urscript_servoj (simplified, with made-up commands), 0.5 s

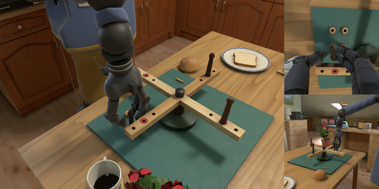R joints 123 24 -124 109 -59 21 62, 731 -70 101, 1 6 -100, -35 94 5, 23, tips 0 -23 176, 15 22 178, -15 22 178. Torso joints 512. Camera 1164 -198 577, -70 28 -65, 39 92 -2
servoj([2.1418, 0.4269, -2.1611, 1.9056, -1.0312, 0.3723, 1.0843])
rq_move(216)
set_thumb([0.000, -0.023, 0.176])
set_index([0.015, 0.022, 0.178])
set_middle([-0.015, 0.022, 0.178])
set_torso([0.512])

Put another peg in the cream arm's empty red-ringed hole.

rq_move(232)
set_thumb([0.000, -0.019, 0.176])
set_index([0.015, 0.017, 0.178])
set_middle([-0.015, 0.017, 0.178])
